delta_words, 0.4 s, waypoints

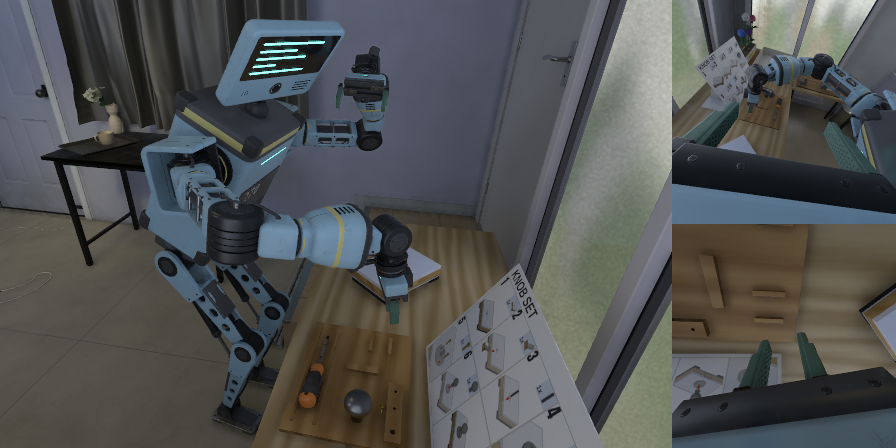R 147 595 700, 12 99 2, -9 -1 100, 34. L 72 201 1072, -13 38 -92, -99 -3 13, 110. Base. Camera 692, 1 47 88, 100 -3 0

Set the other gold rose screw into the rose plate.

R left 30 down 11 near 146 cw 9 L right 0 B500500500
